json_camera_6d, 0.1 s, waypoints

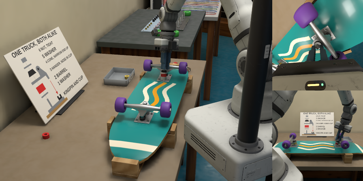R 128 -105 1468, -5 98 19, 75 -9 66, 13. Base. Camera 1489, -3 -90 -43
{"arm": {"position": [0.128, -0.105, 1.468], "rotation": [-0.661, -0.175, 0.729, 0.749, -0.094, 0.656], "gripper": 0.013}, "base": [0.000, 0.000, 0.000]}

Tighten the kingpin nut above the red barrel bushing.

{"arm": {"position": [0.124, -0.105, 1.468], "rotation": [-0.034, -0.197, 0.980, 0.998, 0.040, 0.043], "gripper": 0.009}, "base": [0.001, 0.000, 0.000]}
